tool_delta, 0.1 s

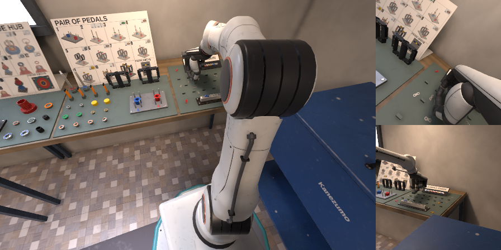R 11 487 704, -6 100 1, -37 -3 93, 0, tips 24 57 155, 27 73 157, 9 63 94, -14 59 84, -29 54 77. Base. Camera 510, -1 78 62, 100 1 0

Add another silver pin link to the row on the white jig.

R503498498499500513500t500493500i499510500m499499512r500498510l499502507 B500500500
